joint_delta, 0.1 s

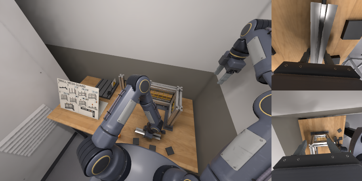R joints -3 37 5 40 -23 104 91, 567 -281 491, 0 0 -100, -100 0 0, 70. L joints -24 74 10 110 -72 44 11, 319 31 20, 0 28 -96, -100 0 0, 43. Torso joints 577. Base. Camera 48 23 839, 63 20 -75, 31 -95 0

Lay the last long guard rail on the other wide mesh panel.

L500501500500500500501457 B500500500
